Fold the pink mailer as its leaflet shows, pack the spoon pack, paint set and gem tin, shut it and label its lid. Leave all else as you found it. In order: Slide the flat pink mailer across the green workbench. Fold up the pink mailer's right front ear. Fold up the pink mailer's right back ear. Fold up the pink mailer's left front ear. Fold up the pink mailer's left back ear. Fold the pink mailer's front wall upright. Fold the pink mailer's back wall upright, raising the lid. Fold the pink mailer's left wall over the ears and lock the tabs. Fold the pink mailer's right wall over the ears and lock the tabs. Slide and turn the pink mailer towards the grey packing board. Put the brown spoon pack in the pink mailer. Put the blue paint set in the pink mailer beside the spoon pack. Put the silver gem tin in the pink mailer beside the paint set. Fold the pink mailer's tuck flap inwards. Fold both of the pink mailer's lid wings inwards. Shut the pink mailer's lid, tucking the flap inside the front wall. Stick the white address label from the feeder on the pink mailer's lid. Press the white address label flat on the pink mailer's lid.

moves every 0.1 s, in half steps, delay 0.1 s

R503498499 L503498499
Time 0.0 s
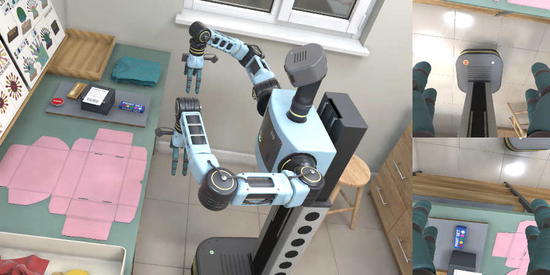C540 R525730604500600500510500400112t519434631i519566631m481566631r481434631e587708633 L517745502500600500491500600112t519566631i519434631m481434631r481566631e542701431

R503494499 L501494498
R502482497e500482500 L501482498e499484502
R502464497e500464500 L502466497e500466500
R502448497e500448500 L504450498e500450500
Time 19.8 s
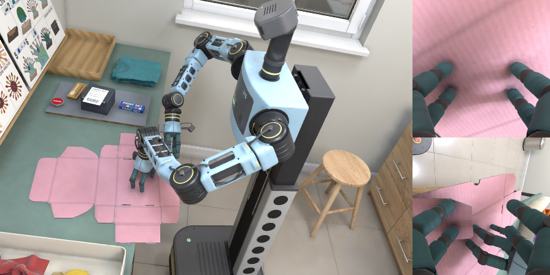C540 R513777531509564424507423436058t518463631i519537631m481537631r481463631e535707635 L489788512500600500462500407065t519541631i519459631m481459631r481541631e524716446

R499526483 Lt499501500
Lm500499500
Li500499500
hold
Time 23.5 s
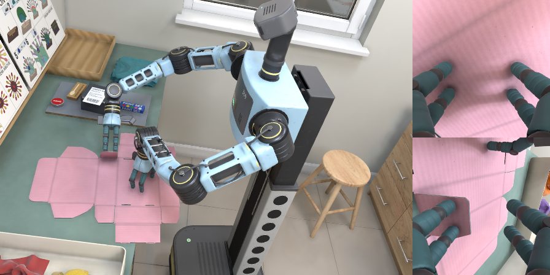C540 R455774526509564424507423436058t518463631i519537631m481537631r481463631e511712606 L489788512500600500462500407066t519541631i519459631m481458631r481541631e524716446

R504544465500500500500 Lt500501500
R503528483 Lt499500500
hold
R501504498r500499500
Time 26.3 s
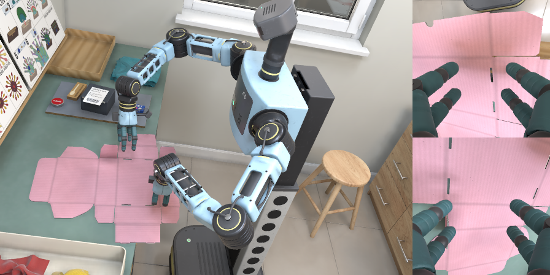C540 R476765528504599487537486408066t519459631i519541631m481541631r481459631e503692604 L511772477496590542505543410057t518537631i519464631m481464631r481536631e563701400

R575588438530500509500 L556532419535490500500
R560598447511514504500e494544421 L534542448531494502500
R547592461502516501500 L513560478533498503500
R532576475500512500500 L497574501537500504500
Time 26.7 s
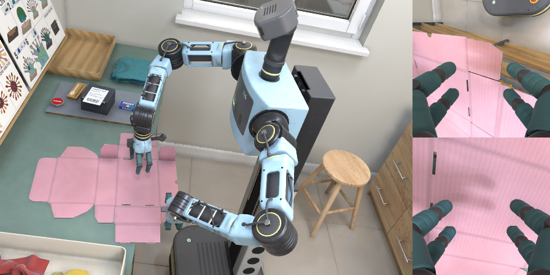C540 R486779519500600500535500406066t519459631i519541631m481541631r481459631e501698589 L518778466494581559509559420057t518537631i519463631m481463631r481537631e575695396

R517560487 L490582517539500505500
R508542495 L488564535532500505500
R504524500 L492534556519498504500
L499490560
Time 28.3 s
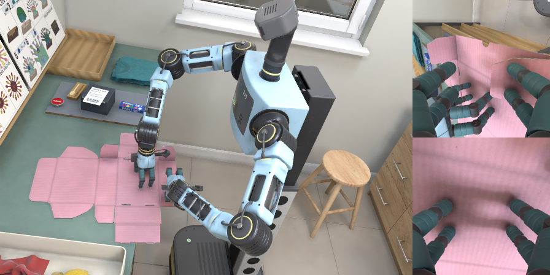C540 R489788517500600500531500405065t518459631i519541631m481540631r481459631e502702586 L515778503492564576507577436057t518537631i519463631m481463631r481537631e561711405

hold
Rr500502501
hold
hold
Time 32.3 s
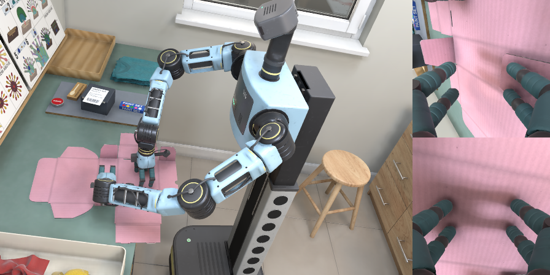C540 R489788517501600500531500405066t518459631i519542631m481540631r481459631e502702585 L458780498492564576507577436056t519536631i519463631m481463631r481536631e529716433

Lt500501500r500501500
hold
Rm500500501
Rt500500499 L499500502t499501500
L497502501
hold
Rm500501500
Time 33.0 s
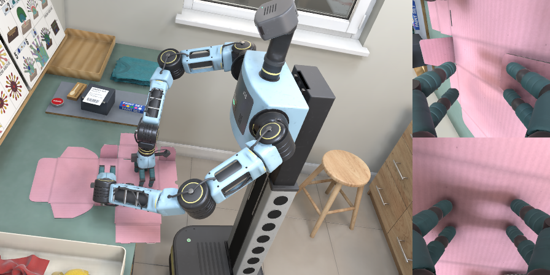C540 R489788517500600500531500405066t518459631i519542631m481540631r481459631e502702586 L457780498492564576507577436057t518536631i519463631m481463631r481536631e529716434

hold
Rt500500501i500502500r500500501 Lt500502500r500501501
hold
L503484490
Rm500502501 L508456472
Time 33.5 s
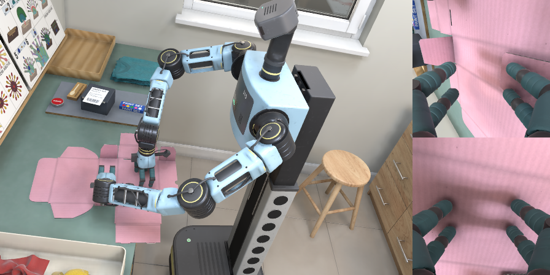C540 R489788517500600500531500405066t518459631i519542631m481540631r481459631e502702585 L457779498492564576507576436058t518537631i519463631m481463631r481537631e529716433

L512440444
L517446421t500499500e526470437
R500506504t500512500i500489500m500488500r500512500 L524452417492500498500t500510500i500489500m500489500r500511499
R496490507i500488500 L532448431479500497500
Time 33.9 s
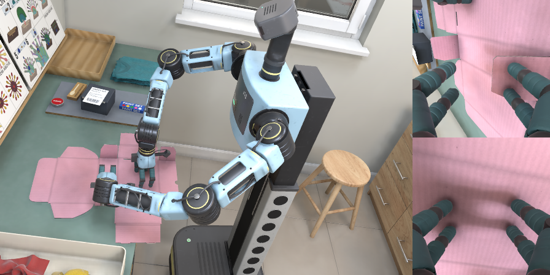C540 R489788517500600500531500405065t518460631i519541631m481540631r481460631e502702586 L460770486491566575508576435062t518540631i519461631m481461631r481539631e534710422

R484480511500506500500t500512500i500488500e497486510 L552436464457512498500r500509500
R470480519500514500500t500510500i500488500m500488500r500512500e497486512 L580428499440528499500r500504500
R458486526500520500500t500505500i500495500m500495500r500505500e499490513 L611434525428550503500
R454494531498522499500t500505500i500495500m500495500r500505500e500494512 L635456532423570508500
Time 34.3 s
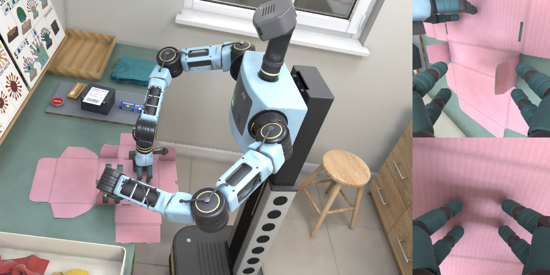C540 R485786519500600500526500403038t519474631i519528631m481527631r481473631e501700588 L470760482497583556500556417079t518548631i519453631m481453631r481548631e536697413

R453498528500522500500t500506499i500491498m500491498r500509498 L647476539429588513500
R457506525500520500500t500518494i500473490m500473490r500527490 L648490549441600521500
R468516518499514502500t500499500i500498500m500499500r500501500 L643504560451608527500
R484526511t500494502 L637518563458610531500e449488553
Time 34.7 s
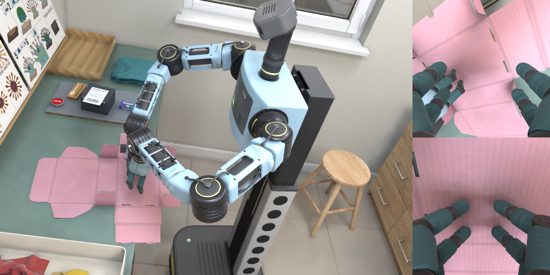C540 R477786523501600500513500401010t519486628i519512627m481511627r481489627e502700589 L495756488506599516450517415079t518548631i519452631m481452631r481548631e531691416

R495526504t500491503 L620548560459608541500
R501518503 L598584554464604553500
Rm500504501r500496501 L573614546470588557500
R501514503500500500500t500497501i500503501m500504501r500495501 L554632535479568555500
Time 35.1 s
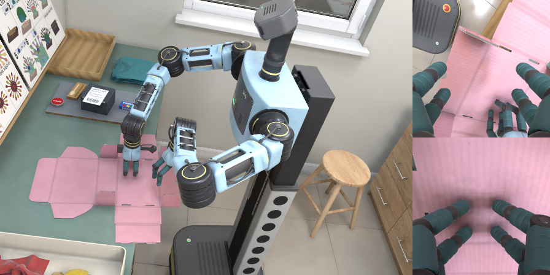C540 R475788524500600500512500401025t519480630i519520630m481520630r481481630e502702588 L516769499475597494408475470079t518548631i519452631m481452631r481548631e522694429

Rt500496501m500505501 L538628523487542546500
Ri500504501r500494501 L525612513493522535500
Rt500495501m500506501r500494501 L498578503497508524500
Rt500495502i500505502m500506502r500493502 L463542496
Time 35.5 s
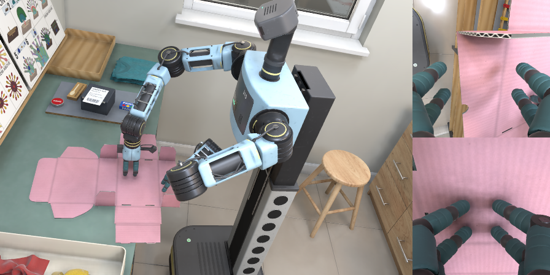C540 R475788524500600500511500401025t519479630i519520630m481520630r481479630e502702588 L520789502452587494413452490079t518548631i519452631m481452631r481548631e521708441

Rt500494502m500507502r500493502 L444504492
Ri500506502 L455474494
Rm500507502r500493502 L474454496
Rt500493502i500507502 L487446499
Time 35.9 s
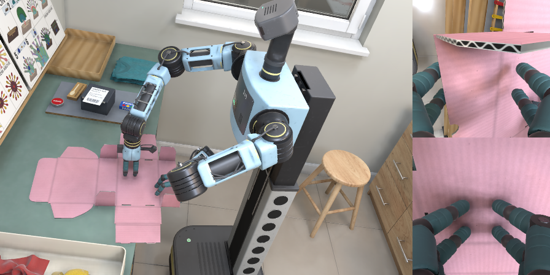C540 R475788524500600500511500401025t519479631i519520631m481521631r481479630e502702588 L513788501451587495414450490081t518548631i519451631m481451631r481548631e520704439

R501516503i500508502r500493502 L485446498500500496500
Rt500493502r500493502 L479450499500500488500i500503501m500503501
Rt500493502i500508501m500507501r500493502 L471456499501500479500i500504501m500504501
Rt500492502i500508501 L464464497503498472500i500505501m500505501
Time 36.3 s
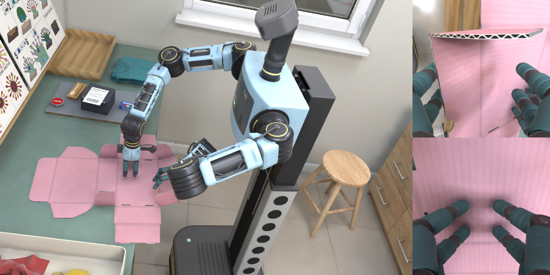C540 R475788524500600500511500401027t519479631i519522631m481523631r481478631e502702588 L510778500456589495411455491082t518548631i519449631m481449631r481548631e520698435

Ri500508501r500493502 L457474498504498463500
L453484497505500456500i500505500m500505501
Rr500493502 L451492496506500455500i500505500m500505500
Rt500492502i500504501 L453500497506500455500i500505500m500505500e497484501
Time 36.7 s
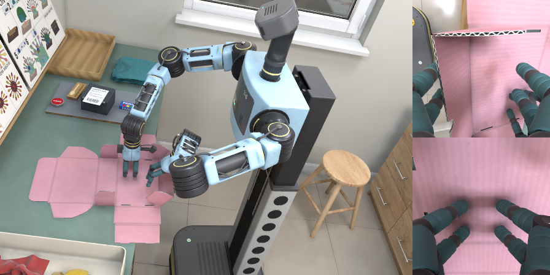C540 R475788524500600500511500401031t519478631i519525631m481525631r481477631e502702588 L504776499475597496404475490081t518548631i519451631m481451631r481548631e520692432

Rm500503501 L459510499507498457500i500505500m500505500e496496507
Ri500503501m500502501 L468518499506498459500
Rt500491501 L478530501505498464500
Ri500502501m500501501 L487542502505500468500m500505501
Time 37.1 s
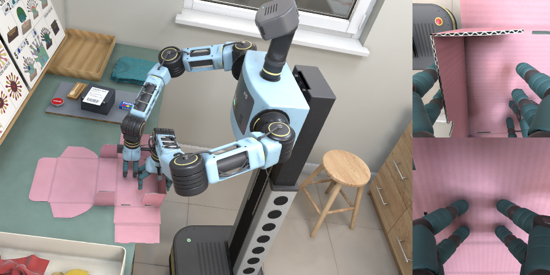C540 R475788523500600500511500401032t519477631i519525631m481525631r481477631e502702588 L498778499504600500401504489079t518548631i519453631m481452631r481548631e519693434

L493550500504500477500
Ri500501501m500500501 L495554501504500486500
Rt500495501 L495546501501498494500m500503500
Rt500496502i500500501 L496528500i500502501m500502500
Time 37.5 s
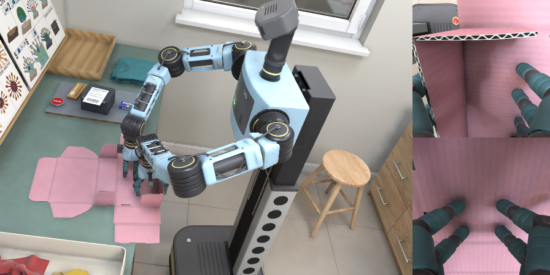C540 R475788523500600500511500401035t519474631i519525632m481525632r481477631e502701588 L497786499515599502402515489077t518547631i519454631m481454631r481547631e519698437

Rt500498501m500499500 Li500501501
Lm500502501
Rt500498501i500499500m500498500r500495501 L498518499499500497500
Rt500499501 Li500502501m500502501r500502500
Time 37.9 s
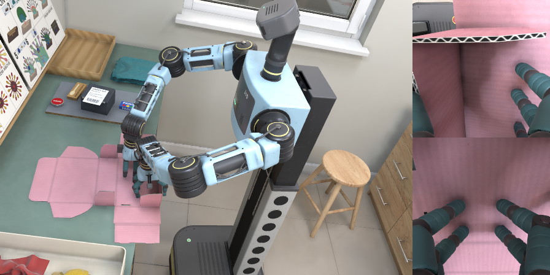C540 R475788524500600500511500401035t519474632i519525632m481525632r481476632e502702588 L497786499514599502402514489078t518547631i519452631m481453631r481547631e519698437

Rt500500501i500498500m500497500 Lt501502501
R501502505m500497499
R501476505t500501500i500497499r500496500
R495440516491502499500t500507499i500493499m500493499r500506499 Lt500503500r500502500
R486404531475508499500t500508499i500493499
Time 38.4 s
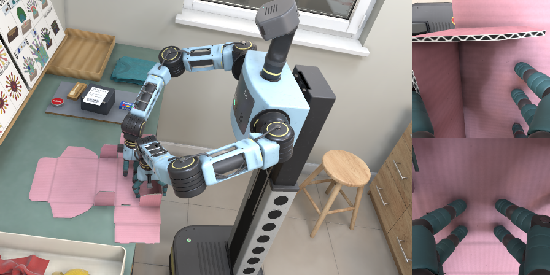C540 R475785524500600500511500401032t518475632i519523631m481523631r481473632e502700591 L497786499514599501402514489077t519545631i519452631m481452631r481547631e519698437

R479390555460512497500t500507499m500495500e524454627 Lt500505500r500502500
R473384572446516496500i500496500m500497500r500506500e549458651 Li500503500
R460402571439518496500t500507498i500491497m500491497r500510497 Lt500506500r500502500
R439432555437520500500t500517492i500475488m500475488r500526488 Li500503500
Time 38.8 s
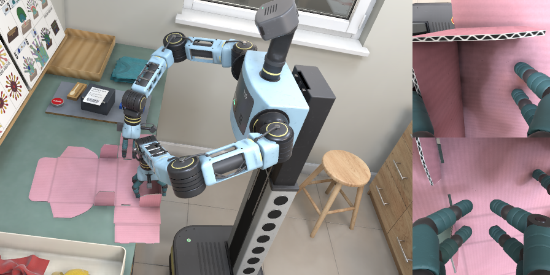C540 R471764535500595470502470405014t518485631i519515631m481516631r481483631e509693615 L497786499514599501402514489077t519546631i519453631m481453631r481548631e519698437

R411474531438522502500t500499500i500501500m500500501r500501500 Lt500506500
R386512506438524507500 Lm500502501
R371536493439524508500m500510504r500491504 Lt500506500
R364548486438524510500 Li500501500
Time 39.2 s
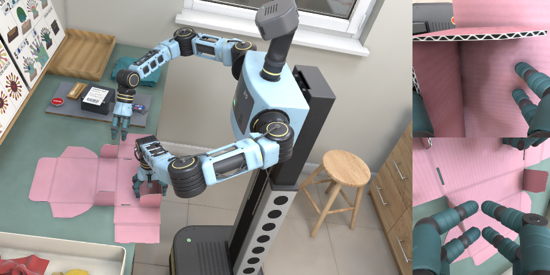C540 R453762537492577437492436423013t518485630i519514630m481514631r481486630e513700619 L497786499513599501402513489077t519547631i519454631m481452631r481548631e519698437

R374552485443524510500t500499501i500502501 Lt500507499m500502500
R393552485449524511500 Li500500501
R430554484463520508500
R474556482478512505500 Lr500501501
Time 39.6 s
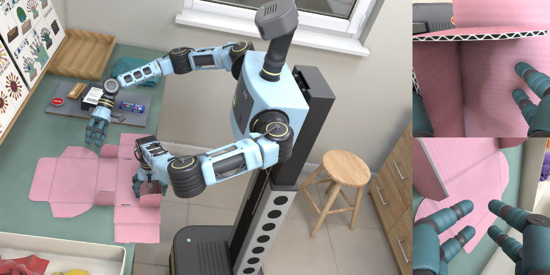C540 R434769534481555419487417446016t518484631i519516631m481516631r481484631e512715603 L497786499513599501402513489078t519547631i519452631m481452631r481548631e519698437

R505548484 Lt499507500
R520532491e513514505
R530506497500500500500 Li500502500
R538480502500494500500 Lt500502500m500504500r500499500
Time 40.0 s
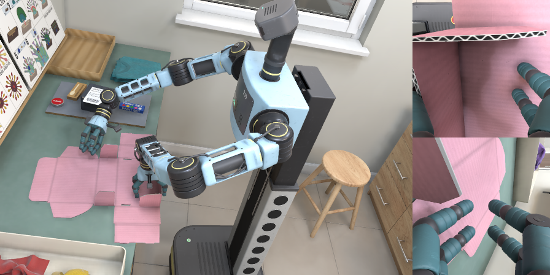C540 R435776532477550416487413452016t518484631i519516631m481516631r481484631e514719602 L497786499513599502401513489082t519549631i519451631m481452631r481548631e519698437

R547464503500486500500 Lt500495500i500509500m500510500r500491500
R556458501500476500500 Lt500494500
R564462499500468500500
R570470500501464498500 Lm500507501
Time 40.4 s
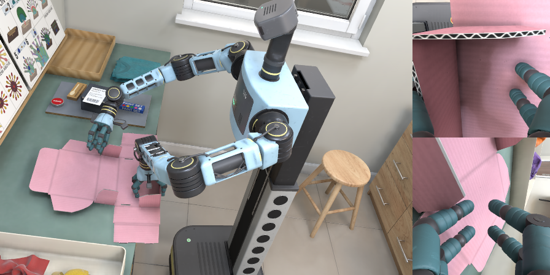C540 R443770533485550415492413451015t518484631i519516631m481516631r481484631e516716611 L496787499513599502401513489074t519547631i519456631m481455631r481544631e519698436

R574480500499462497500e504486521 Lt500496501
R576490501499464497500t501498500 Lt500498501i500502501m500505501r500498501
R576502501498472499500 Lt500499501i500500501m500503501r500500501
R577512504498480499500t501495501 Li500499500m500502500r500502500
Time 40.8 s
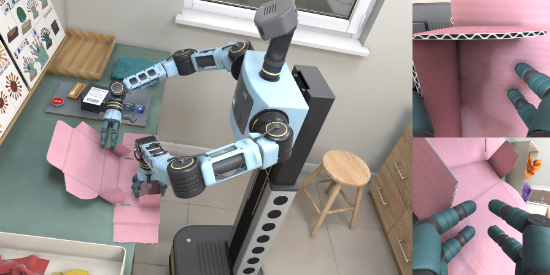C540 R457766533505550414504414450012t518488630i519516631m481516631r481484631e518714615 L497787499513599502401513490075t518547631i519456631m481455631r481542631e519698437

R578520507498488503500t501494502 Lt500500501i500499500m500501500r500503500
R577522511497494512500t501492502 Lt500501500i500498500
R577524511497498517500t501491503 Lm500500501r500504500
R576520509497498517500t501490503r500497501e550496549
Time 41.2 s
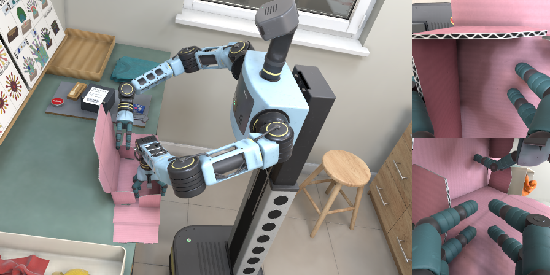C540 R471768535506550414511414450014t519486630i519516631m481516631r481487630e526714624 L497787499513599501401513490078t518547631i519453631m481454631r481542631e519698437

R569518506498498508500e538492537 Li500499500r500504500
R556520501498498499500t500496501r500495501 Lm500501500
R539518498t499503499 Lr500505500
R521514496499500495500t499505499r500491502
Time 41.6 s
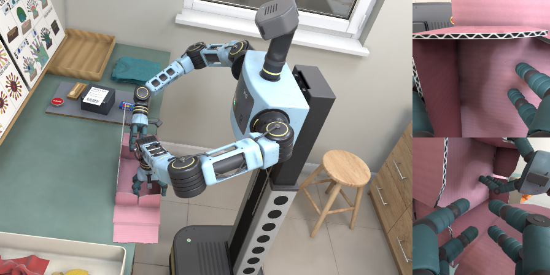C540 R481770535504550414515414451021t519479632i519516631m481516631r481490629e531713629 L497787499513599502401513490079t518547631i519452631m481453631r481542631e519698437

Rr500489503
R507512497t500501500r500487504
Rr500486504
Rr500485504
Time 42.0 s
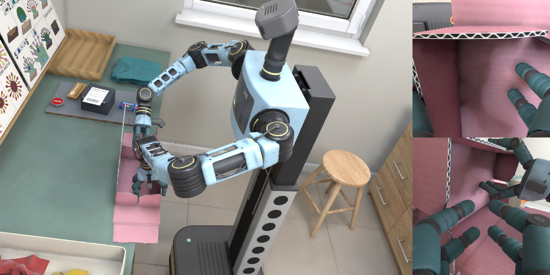C540 R483770535505550414515414451014t518486631i519516631m481516631r481490629e532712630 L497787499513599502401513489079t518547631i519452631m481453631r481542631e519698437

Rt500498500r500484504
Rr500482504
Rt500497500r500481504 L504500498t500496501i500508501m500509501r500496501
Rr500480504 L508472498
Rt500497501r500479504 L509432496499492502500t500492500i500510500m500511500r500493500e500458477
Rr500478504 L509392493496480519500t500493499i500509499m500510499r500493499e503432464
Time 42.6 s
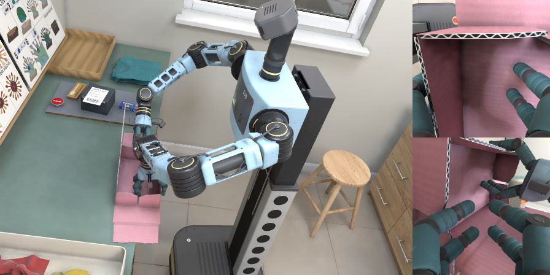C540 R483770535505551414514414450015t518485630i519516631m481516631r481490629e532712630 L498782499513599502402513488067t518543631i519459632m481459631r481539632e519696435

Rt501497501r500477504 L509384473498458520500t500492500i500510499m500511499r500491499e519428441
Rt501497501r500476504 L511400439503432507500t500490499i500512498m500514498r500489498
Rr500476504 L513426405510410487500t500489499i500513498m500516498r500487498
Rr500475504 L514446383515398474500t500488498i500514497m500514497r500486497
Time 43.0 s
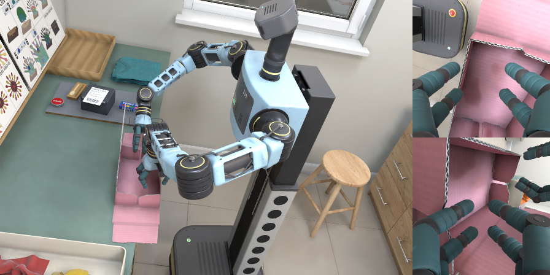C540 R483770535505551414515414451016t519484631i519516631m481516631r481488630e532712630 L499764490506600506412508454043t518531630i519472630m481473630r481527630e526685421

Rr500475504 L518474373527396470500t500502501i500495501m500494501r500506501
Rr500474504 L523508372540402473500
Rr500474504 L529542375552408480500
Rt499498501r500473504 L532568377558414486500
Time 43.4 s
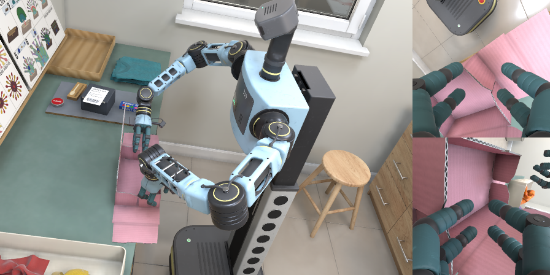C540 R483770535505551414515415450016t519484631i519516631m481516631r481486631e532712630 L504765466509592539462540416048t518533631i519468631m481468631r481532631e551687401

L531582379561418492500
Rr500473503 L532590377561418495500
L527580393552430499500
L520558421535448500500
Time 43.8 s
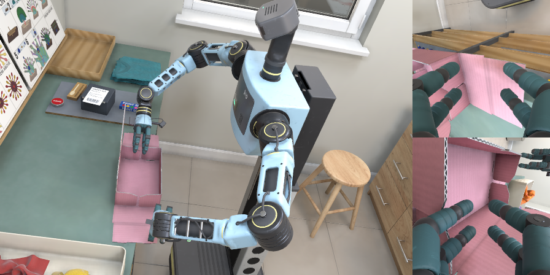C540 R483770535504551414515415450016t518483632i519516631m481516631r481485631e532712630 L508777448489574567499567426049t518533631i519467631m481467631r481533631e572690396

L511536451522466499500
Rt500499500 L507526469516476500500
Rr500473502 L505524475514480499500
L505524475514482499500
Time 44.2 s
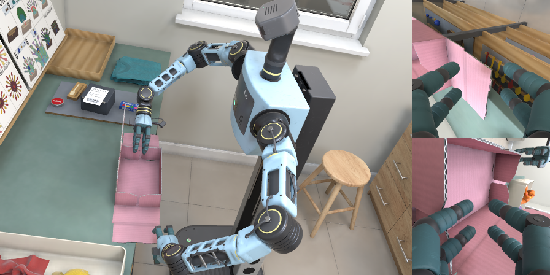C540 R483770535504551414515415450016t518484631i519516631m481516631r481485631e532712630 L510783440476565573512576436049t518533631i519467631m481467631r481533631e575691395

L505522475514482499500
L506522478514482499500
Rt501498500 L505524480516482500500
L504536486519480504500e539570516
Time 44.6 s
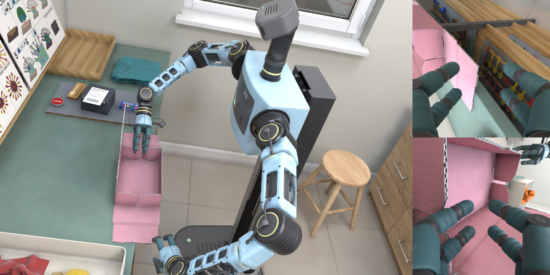C540 R483770535504551414515415450016t519484631i519516631m481516631r481484631e532712630 L511787436467556576519583447049t518533631i519467631m481467631r481533631e576696396

L502548489522480506500e540588526
Rr500473502 L502558492523478509500e537592536
L502560497523478509500e525592543
L499572506525476513500e515610565
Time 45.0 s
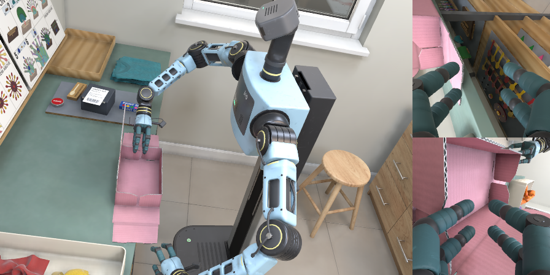C540 R483770535504551414515415450015t519484631i519516631m481516631r481484631e532712630 L511796434457545578520590460049t518533631i519467631m481467631r481533631e582712402

L493588515530474516500e493634596
L483578532527478514500e481620601
Rt500498501 L466544549516488508500e482578573
L447510557e489540542
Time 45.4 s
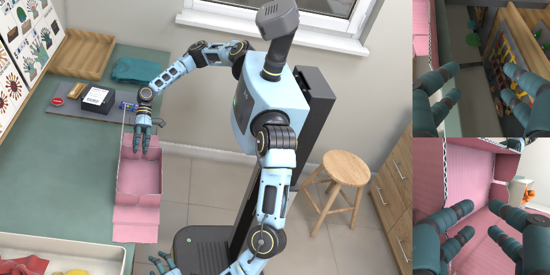C540 R483770535504551414515415450015t519484631i519516631m481516631r481484631e532712630 L509808438444528578517596478049t518533631i519467631m481467631r481533631e580731417

L437494555e492524528
L448468544497502498500e515506507
Rt499497500 L470432526491508495500e539478477
L488404516485518491500e546446443
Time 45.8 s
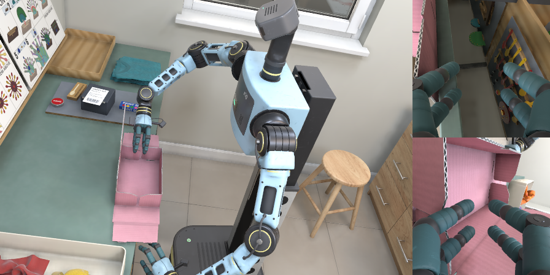C540 R483770535504551414515415450016t518484631i519516631m481516631r481484631e532712630 L500800446447531579518595475049t518533631i519467631m481467631r481533631e582733419

L495392516478528487500
L495394525472536485500
Rt500498501 L492400533465542484500
L490412543463544485500
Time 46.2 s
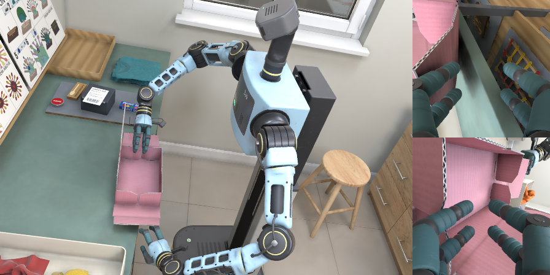C540 R483770535504551414515415450016t518483631i519516631m481516631r481484631e532712630 L499784450464547581518588456049t518533631i519468631m481467631r481533631e584718406

L487422553460546485500i500499500
L486436559459544487500
L486446559461540491500
L487458560465530493500i500498500
